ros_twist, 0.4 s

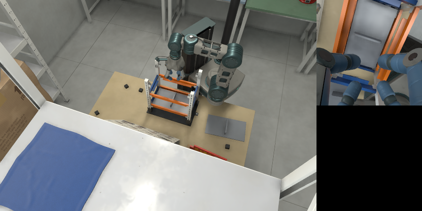R -50 -287 356, -1 0 -100, -6 100 0, 42, tips 0 -31 157, 31 0 157, 0 31 158, -31 0 157. Base. Camera 628 -901 1481, -43 31 -85, 63 78 -4

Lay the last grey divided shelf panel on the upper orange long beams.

twist: {linear: {x: 0.236, y: 0.125, z: -0.001}, angular: {x: 0.00, y: 0.00, z: 0.82}}
gripper: {position: 0.042}
thumb: {thumb_x: 0.000, thumb_y: 0.000, thumb_z: 0.000}
index: {index_x: 0.000, index_y: 0.000, index_z: 0.000}
middle: {middle_x: 0.000, middle_y: 0.000, middle_z: 0.000}
ring: {ring_x: 0.000, ring_y: 0.000, ring_z: 0.000}
cmd_vel: {linear: {x: 0.000, y: 0.000}, angular: {z: 0.000}}
